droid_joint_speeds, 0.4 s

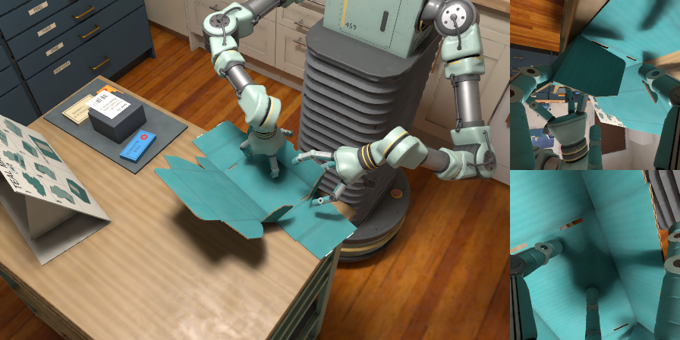R joints 84 14 -95 79 -121 112 93, 488 -53 29, -23 -8 -97, -43 90 3, 117, tips 0 -53 147, 83 48 140, -46 21 147. L joints 35 35 -27 114 -135 89 74, 512 103 82, 33 -70 -64, 65 66 -38, 115, tips 0 66 147, 56 -33 147, -57 -33 146. Torso joints 315. Base. Camera 1205 452 1031, -51 -39 -77, -60 80 -1

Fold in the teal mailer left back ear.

[0.01, 0.00, -0.02, 0.09, -0.01, 0.00, -0.04, 0.06, 0.000, -0.003, 0.002, 0.000, 0.000, 0.000, -0.008, 0.024, -0.007, -0.10, 0.04, 0.04, 0.20, -0.12, 0.01, 0.20, 0.19, 0.000, 0.000, 0.000, 0.000, 0.000, 0.000, 0.000, 0.000, 0.000, 0.000, 0.021, 0.050, -0.102]
